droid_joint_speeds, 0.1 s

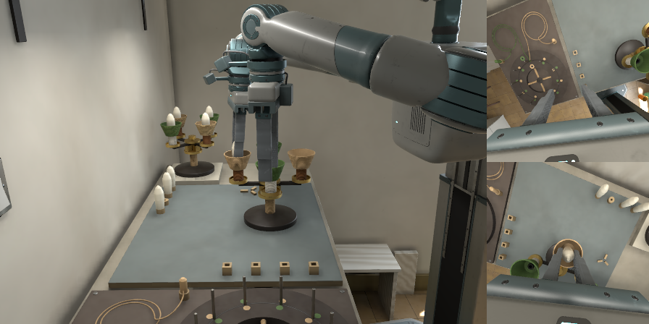R joints 103 23 -93 100 -83 88 -103, 602 -52 225, 8 0 -100, 0 -100 0, 27. L joints 103 49 -84 100 -79 104 -148, 594 300 294, 0 0 -100, -37 -93 0, 70. Torso joints 741. Base. Camera 760 1056 564, -15 -94 -31, -99 16 -3

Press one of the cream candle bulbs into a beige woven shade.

[-0.07, -0.01, -0.04, -0.01, -0.07, -0.05, 0.00, 1.00, -0.01, -0.01, 0.00, -0.03, -0.01, 0.00, -0.02, 0.46, -0.001, 0.000, 0.000, 0.00]
